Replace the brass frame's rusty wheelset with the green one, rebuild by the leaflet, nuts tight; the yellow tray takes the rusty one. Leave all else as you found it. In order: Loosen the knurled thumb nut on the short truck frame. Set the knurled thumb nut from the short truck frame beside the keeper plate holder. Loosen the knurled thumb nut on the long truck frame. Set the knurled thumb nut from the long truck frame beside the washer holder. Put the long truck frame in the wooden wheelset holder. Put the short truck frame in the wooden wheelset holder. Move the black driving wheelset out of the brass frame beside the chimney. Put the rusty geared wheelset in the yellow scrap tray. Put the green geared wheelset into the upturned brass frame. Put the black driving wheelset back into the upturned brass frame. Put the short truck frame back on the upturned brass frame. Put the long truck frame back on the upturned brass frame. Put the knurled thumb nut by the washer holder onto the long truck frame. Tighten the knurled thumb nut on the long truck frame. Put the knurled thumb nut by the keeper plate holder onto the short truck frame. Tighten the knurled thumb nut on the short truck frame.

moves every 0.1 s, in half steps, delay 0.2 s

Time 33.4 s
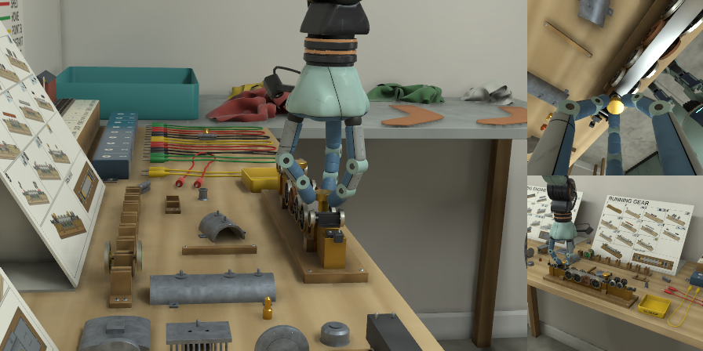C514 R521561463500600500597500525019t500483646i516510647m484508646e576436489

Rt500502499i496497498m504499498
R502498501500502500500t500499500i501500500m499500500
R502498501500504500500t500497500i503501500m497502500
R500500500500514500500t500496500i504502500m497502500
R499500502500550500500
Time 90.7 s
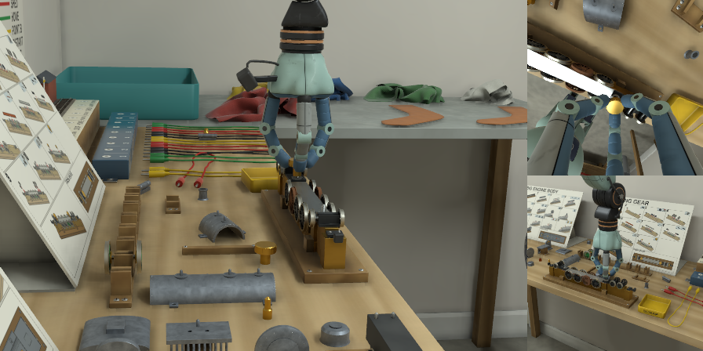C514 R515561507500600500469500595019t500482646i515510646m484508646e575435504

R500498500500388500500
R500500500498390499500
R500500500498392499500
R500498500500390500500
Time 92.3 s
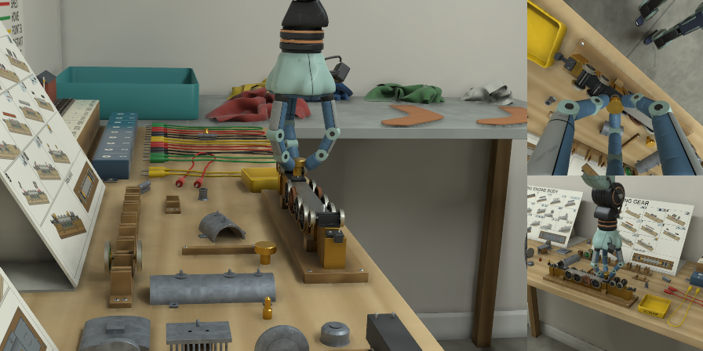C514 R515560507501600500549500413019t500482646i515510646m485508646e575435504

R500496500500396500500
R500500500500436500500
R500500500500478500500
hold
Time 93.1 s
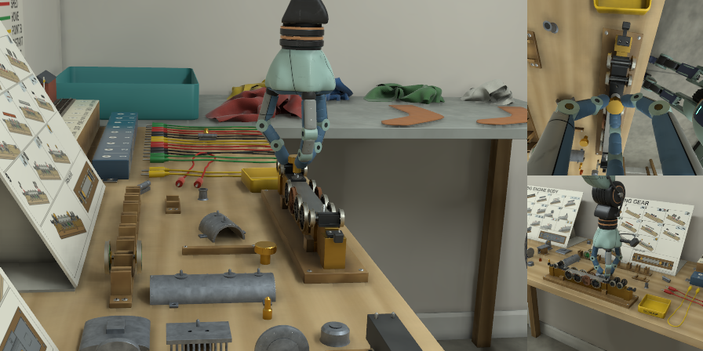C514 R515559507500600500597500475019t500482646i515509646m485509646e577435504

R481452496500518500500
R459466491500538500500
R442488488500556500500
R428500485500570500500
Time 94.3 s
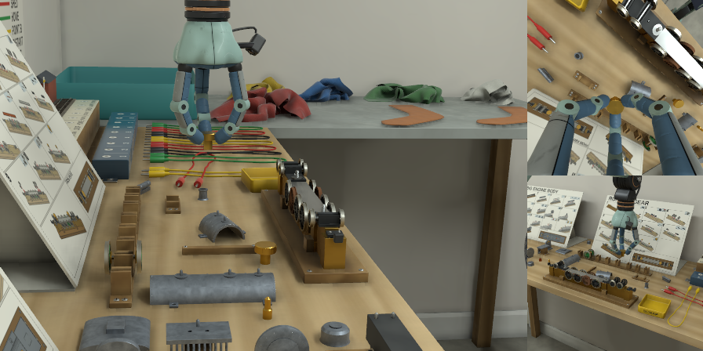C514 R481553500501600500518500402019t500482646i515510646m485509646e556450501

R500578500
R500560500
R503542499
R503528499
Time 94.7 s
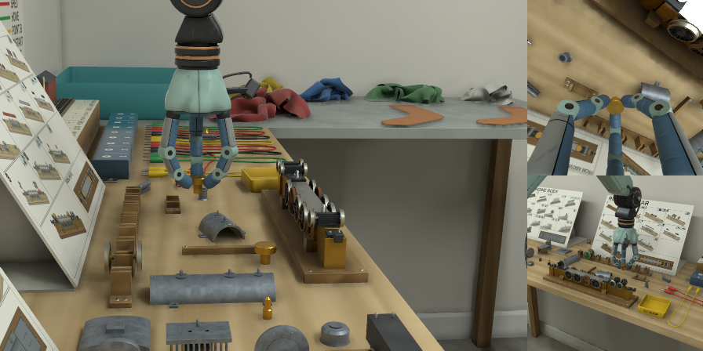C514 R480570500501600500515500401019t500483646i515510646m485509646e550457501

R500520500
R500510500
hold
hold
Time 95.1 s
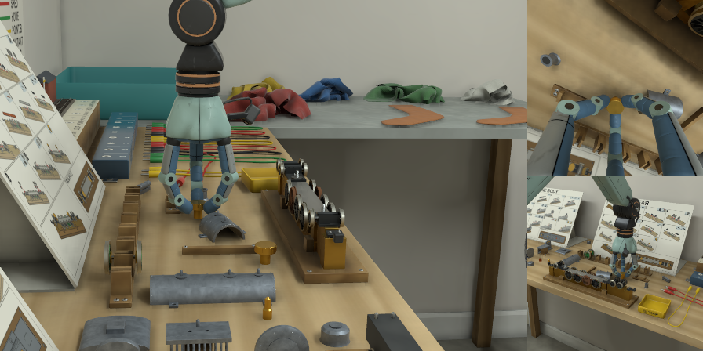C514 R481576500501600500515500401019t500483646i515510646m485509646e548459501

hold
Rt500505498i493497497m506497497
Rt500500499i499500500m501500500
Rt500498500i502501500m498501500
Rt500496500i504502500m497502500
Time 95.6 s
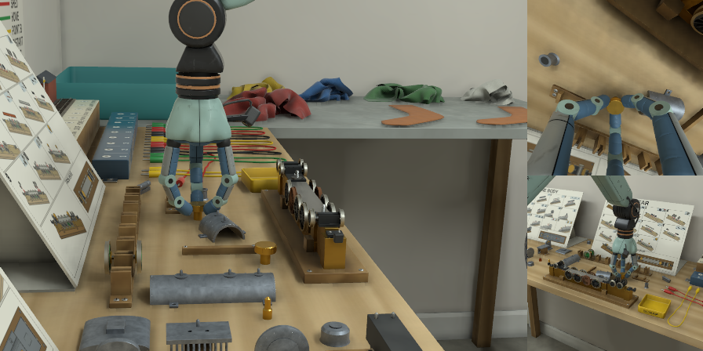C514 R481576500500600500515500401020t500482646i515511646m484509646e548459501

Rt500493501i506503500m494504500
Rt500493501i506503500m494504500
Ri505501500m495502500
Rt500498500m498501500
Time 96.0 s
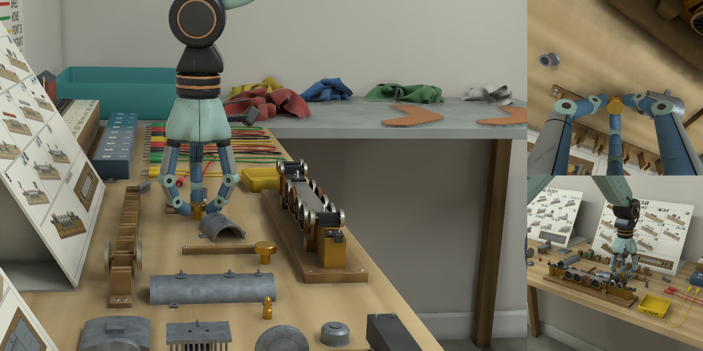C514 R481576500500600500515500401030t500477646i519513646m480512646e548459501

hold
hold
R500484500t500499500m499500500
R500464500
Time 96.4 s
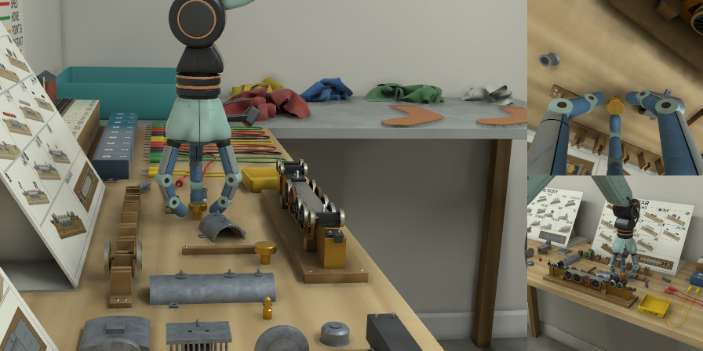C514 R481576500500600500515500401036t500474646i523513646m477513646e548459501

R500438500
R503420502
R518414508503500499500
R540418515504500500500
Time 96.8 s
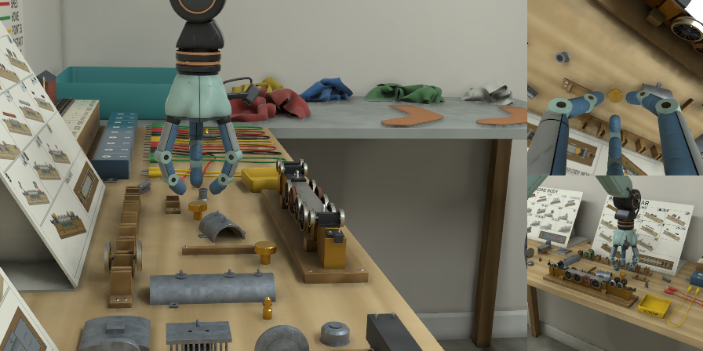C514 R481563500500600500515500401037t500473646i523513646m476513646e553453501

R567448524509500500500
R589478533511502501500
R596496537512502500500
R594502536512500500500
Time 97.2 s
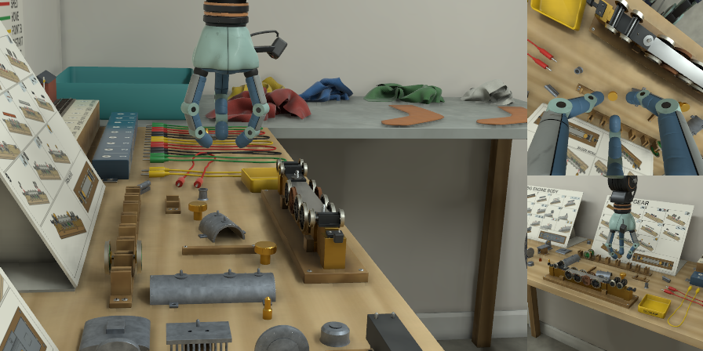C514 R494552505499600506514506401038t500473646i523513646m476513646e567441502

R581516531512500500500
R564530524509500500500
R536534513505500498500
R513530505503500499500
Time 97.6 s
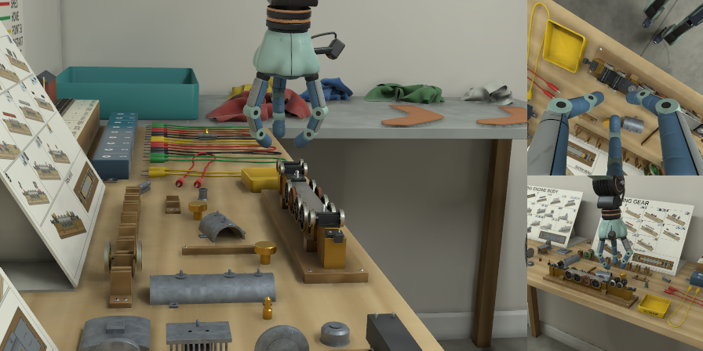C514 R512555512498599514514514402038t500473646i523513646m476513646e578434503

R502518501
hold
hold
hold
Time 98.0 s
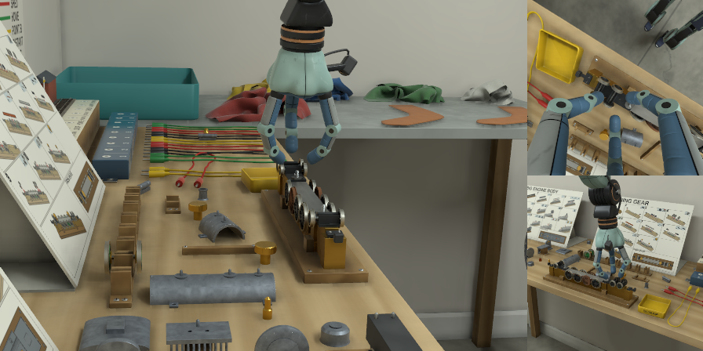C514 R514559513498599515514515402038t500473646i523513646m476513646e576435503

Rt500493500i501501500m499501500
Rt500490501
Rt500490501
Rt500490501
Rt500491500
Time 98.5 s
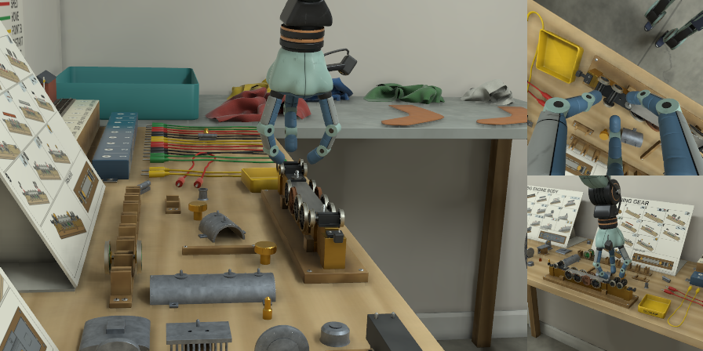C514 R514559513498599515514515402044t500466647i524514646m476514646e576435503

Rt500491500
Rt500491500
Rt500491499
Rt500492499
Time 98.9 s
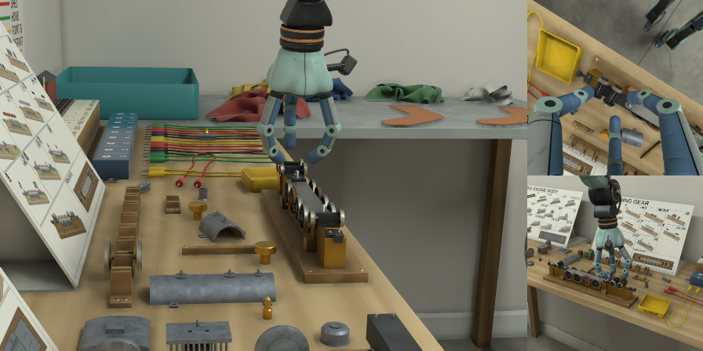C514 R514559513498599515514515402051t500455647i524514646m475514646e576435503

hold
hold
hold
R500510500
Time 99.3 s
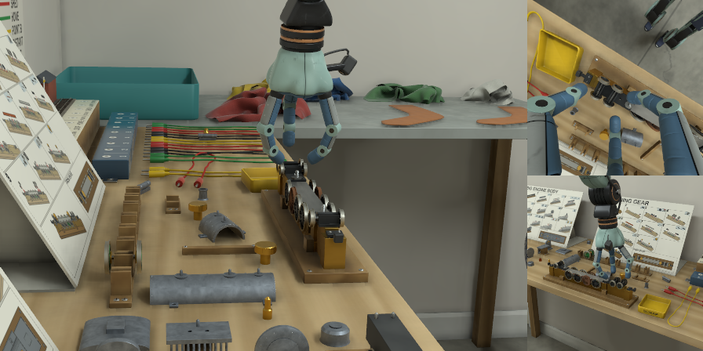C514 R514559513498599515514515402057t500446646i524514646m475514646e576435503

R500518500
R500522500
R501524498
R501524498
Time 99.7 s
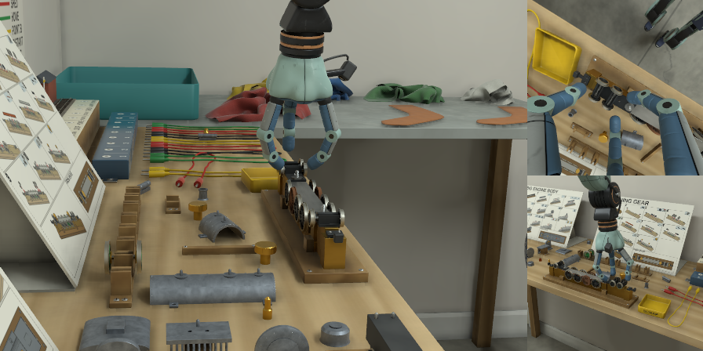C514 R514562513498599515514515402057t500446646i524514646m475514646e574436503

R500520500
hold
hold
R500500500
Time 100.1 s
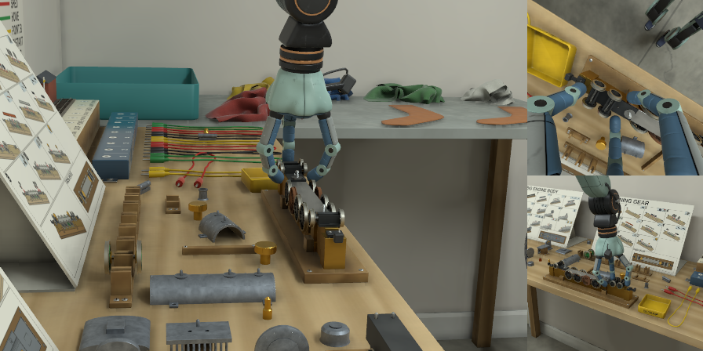C514 R514566513498599515514515402057t500446646i524514646m475514646e572438503

hold
Rt500509500i497498501m503498501
hold
hold
Ri497498500m503498500
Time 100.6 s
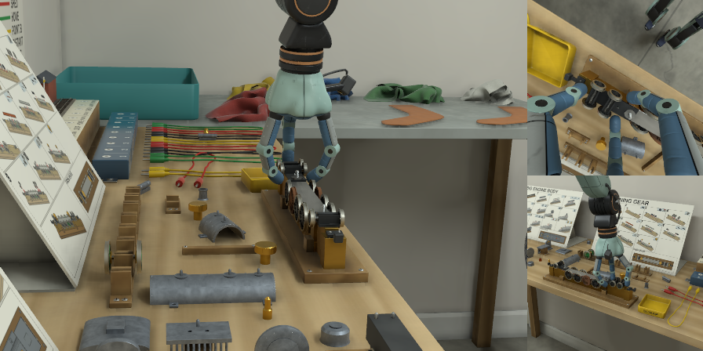C514 R514566513498599515514515402051t500452647i523513647m477513647e572438503

Rt500505500i496498500m504498500
Rt500506500i496498500m504498500
Rt500508500i496498500m504498500
Rt500508499i495497499m504498499
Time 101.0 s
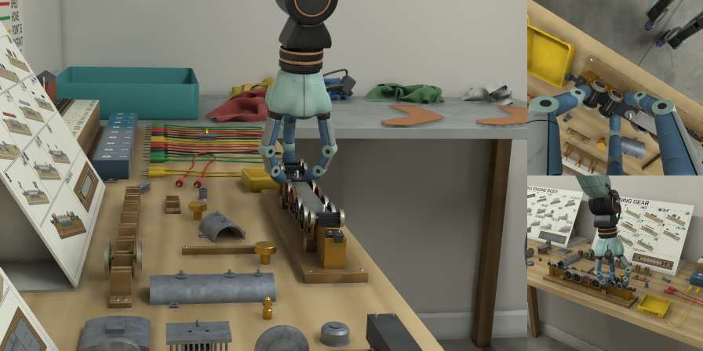C514 R514566513498599515514515402044t500454647i519511648m481511647e572438503

Rt500509499i495497499m505497499
Ri494496498m506497498
Rt500508498i493496497
Rm507497497
Ri492497497
hold
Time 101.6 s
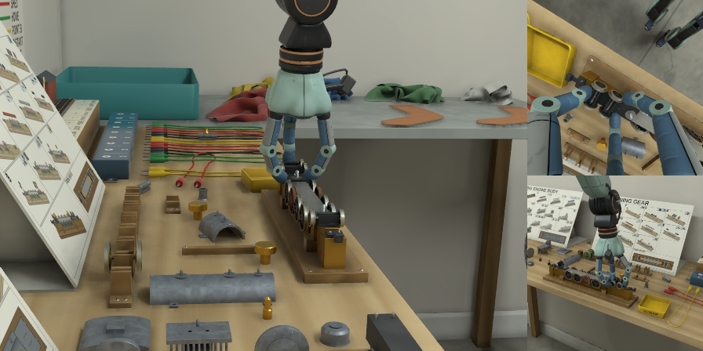C514 R514566513498599515514515402041t500455647i518510648m482510648e572438503

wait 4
R500498500
hold
R500494500
R500490500
R500486500
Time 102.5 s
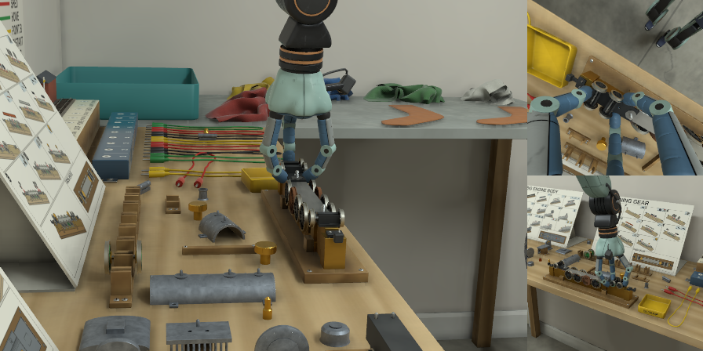C514 R514566513498599515514515402041t500455646i518510648m482510648e572437503

R500484500
R500484500
R500486500
R500490500
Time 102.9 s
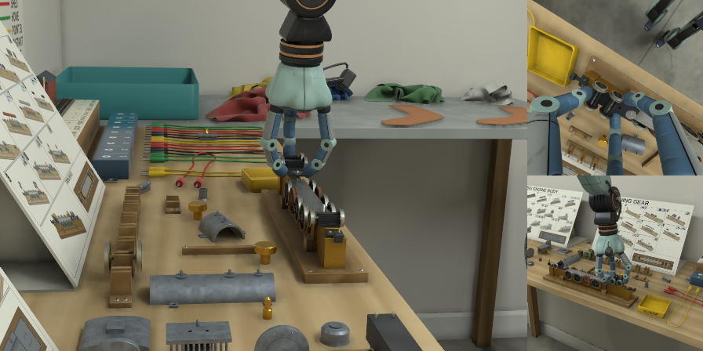C514 R514563513498599515514515402041t500456646i518511648m482510648e574436503

hold
hold
hold
R497486498
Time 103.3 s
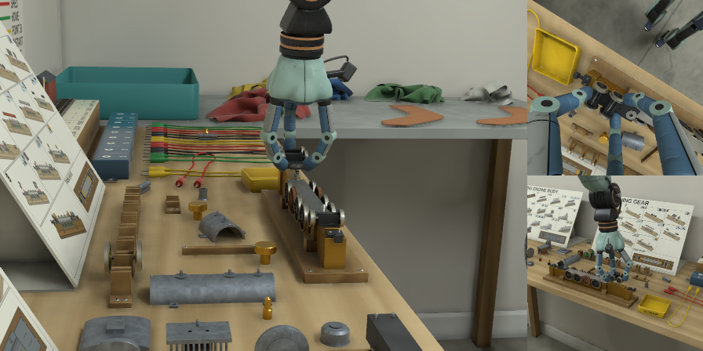C514 R514561513498599515514515402041t500456646i518511648m482511648e575436503

R490476494
R469480482
R444490469
R422498459498500499500
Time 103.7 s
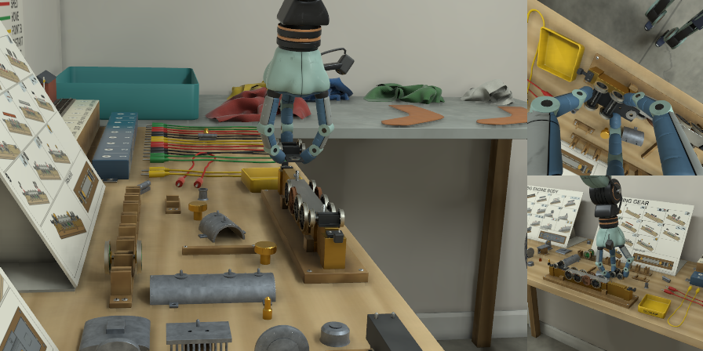C514 R511558511498599515514515402041t500457646i518511648m482511648e575436502

R410500452
R406500450t500498501i496497498m504497499
R403500448t500496501i494495497m506496498
R403500448497500501500t500496501
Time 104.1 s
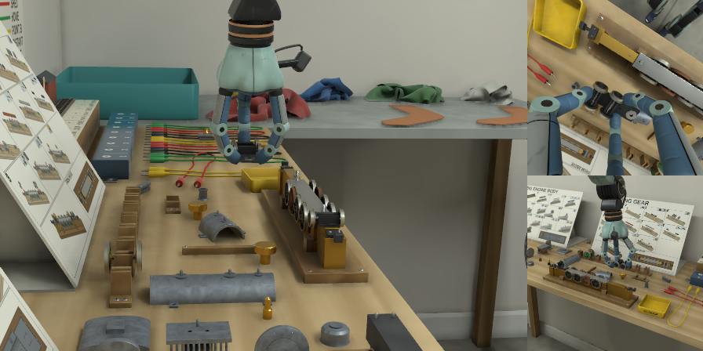C514 R492557502499599514514514402041t500456646i518511648m482511648e563444499

R405500449t500498501i494495497m507496497
R406502450t500502500i493497497m508498497
R410508452499498502500t500505500i491499497m509499497
R429528463
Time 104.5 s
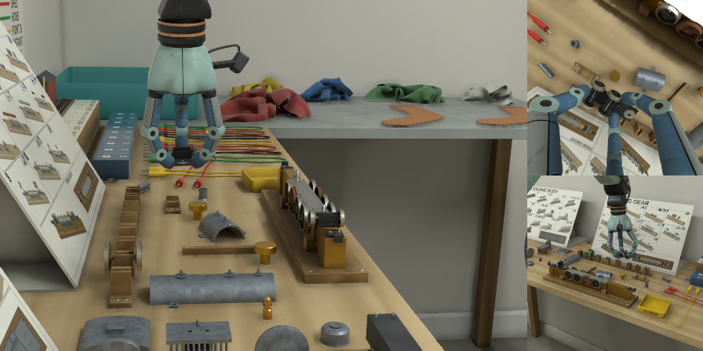C514 R471558490500599513514513402042t500451648i518508647m482508647e549458493

R455546477
R478544490499500502500
R494534499
R500520500
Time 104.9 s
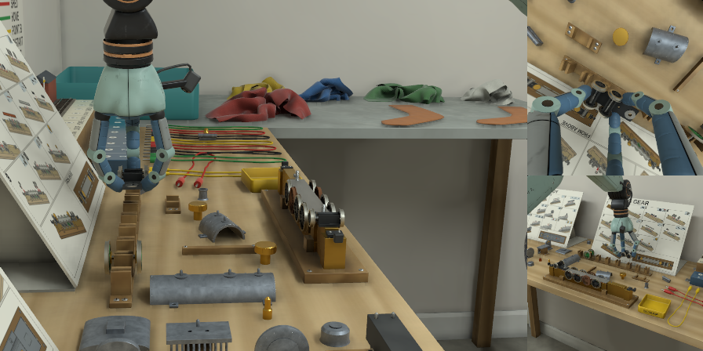C514 R460566485500599513515513402041t500454648i518509648m482509648e540472490

hold
R500498500
hold
hold
R500504500502500501500
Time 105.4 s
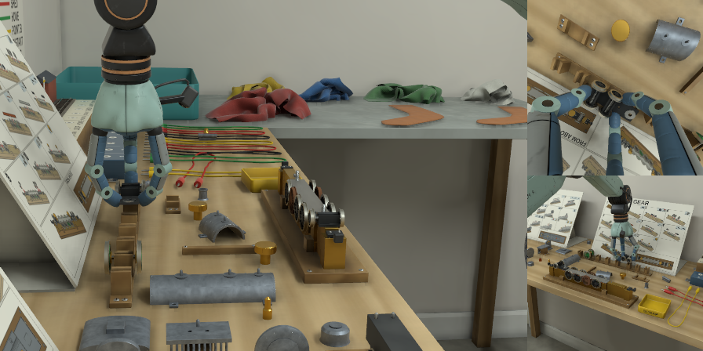C514 R460568485499599513515513402041t500454648i518509648m482509648e540473490

R500508500503500502500
R500508500503500502500
R500508500503502502500
R500510500503502502500
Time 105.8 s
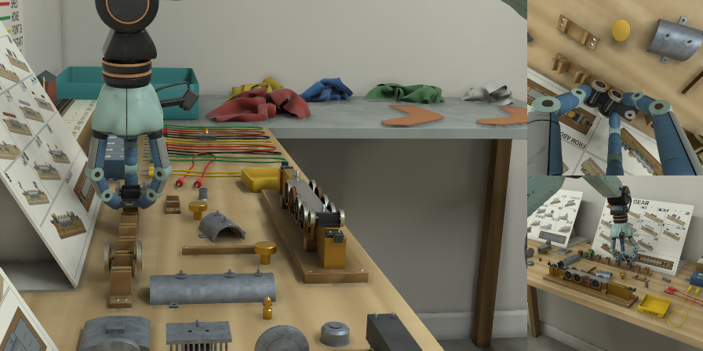C514 R460569485498599515515515402041t500454648i518509648m482509648e540473489

R501510498503500502500
hold
R500500500502500501500
hold
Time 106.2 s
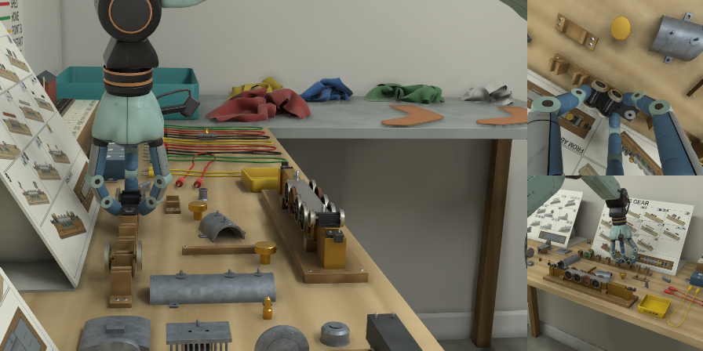C514 R460571485497599517514517402041t500454648i518509648m482509648e540473489

hold
Rt500501499i493498498m507499498
R500500500t500500499i498499499m502499499
Rt500499500i501501500m499500500
Rt500497501i503502500m497502500
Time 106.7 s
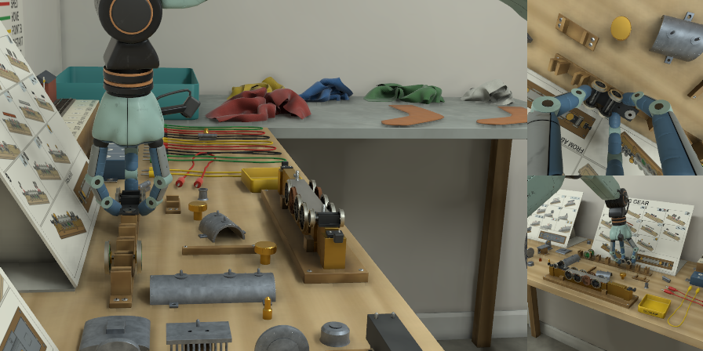C514 R460571485497598517514518403042t500453647i518509648m482509648e540473489

Rt500495501i504503500m496503500
Rt500485500i524515498m475515498
Rt500481499i529517499m470518499
Rt500488499i524515499m475515499
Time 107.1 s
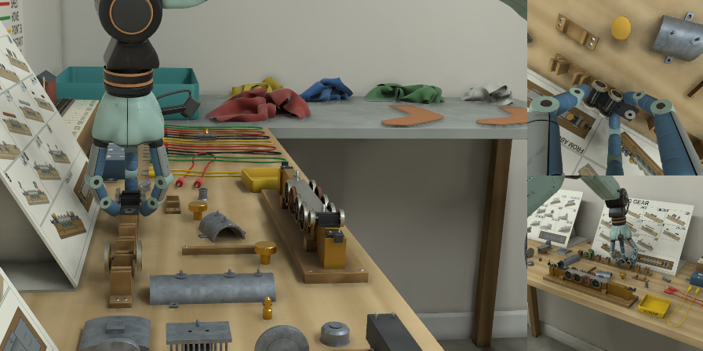C514 R460571485497598517514518403050t500449648i522511648m479511648e540473489

Rt500498499m488508499
Rt500506499i504503499
Rt500508499
Rt500507500
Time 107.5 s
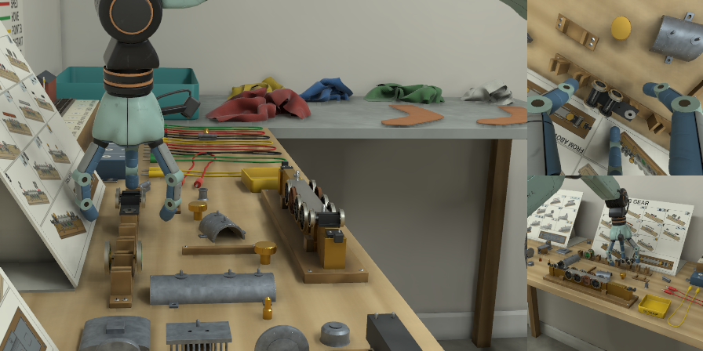C514 R460571485497598517514518403099t500436647i548527647m452527647e540473489

hold
R500490500
R500478500
R501470498
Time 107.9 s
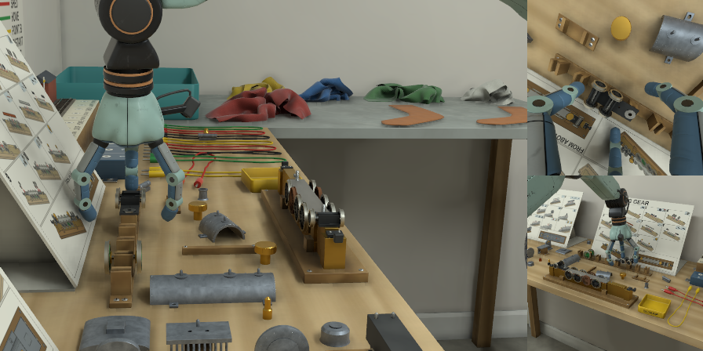C514 R460571485497598517514518403095t500444647i548528646m452528647e540473489

R501466498
R500468500
R500476500
R500486500
